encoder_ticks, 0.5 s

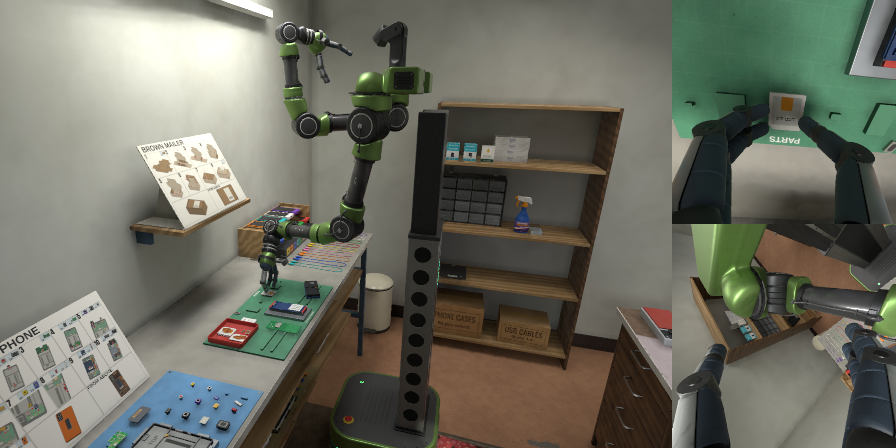R joints -34 80 95 7 100 -3, 306 -111 1761, -57 -42 -71, 50 51 -70, 126, tips 0 -75 146, 12 74 147, -12 74 147. L joints -13 6 79 -39 -93 -75, 496 190 899, 1 0 -100, 0 100 0, 32, tips 0 25 146, 12 -24 147, -12 -24 147. Torso joints 823. Base. Camera -202 1627 1694, 26 -91 -31, -96 -28 2
1660,2955,3132,2126,3191,2011,126,0,-75,146,12,74,147,-12,74,147,1895,2115,2942,1606,986,1190,32,0,25,146,12,-24,147,-12,-24,147,823,0,0,2048

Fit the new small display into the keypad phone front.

1660,2956,3132,2126,3191,2011,126,0,-75,146,12,74,147,-12,74,147,1896,2126,2900,1608,1007,1205,32,0,25,146,12,-24,147,-12,-24,147,823,0,0,2048
